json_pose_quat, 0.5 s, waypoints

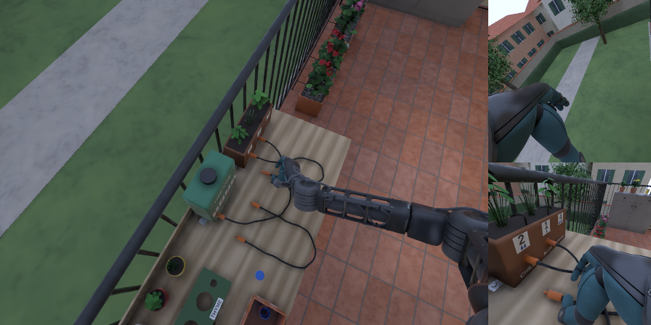R 488 -229 38, 30 38 -88, 78 -62 0, 15, tips 17 26 106, 17 68 108, 7 43 74, -10 40 66. L 536 342 717, 0 0 -100, -100 0 0, 96, tips 15 12 123, 21 -106 124, 4 -106 125, -13 -107 122. Base. Head -19 66. Camera 216 -19 850, 39 -13 -91, -32 -95 0
{"right": {"position": [0.488, -0.229, 0.038], "rotation": [0.109, -0.872, -0.421, -0.225], "gripper": 0.015, "thumb": [0.017, 0.026, 0.106], "index": [0.017, 0.068, 0.108], "middle": [0.007, 0.043, 0.074], "ring": [-0.010, 0.040, 0.066]}, "left": {"position": [0.536, 0.342, 0.717], "rotation": [0.000, -0.707, 0.707, -0.001], "gripper": 0.096, "thumb": [0.015, 0.012, 0.123], "index": [0.021, -0.106, 0.124], "middle": [0.004, -0.106, 0.125], "ring": [-0.013, -0.107, 0.122]}, "base": [0.000, 0.000, 0.000], "head": [-0.331, 1.149]}

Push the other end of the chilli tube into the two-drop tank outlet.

{"right": {"position": [0.490, -0.225, 0.028], "rotation": [0.109, -0.873, -0.420, -0.225], "gripper": 0.016, "thumb": [0.017, 0.025, 0.107], "index": [0.017, 0.069, 0.107]}, "head": [-0.329, 1.149]}
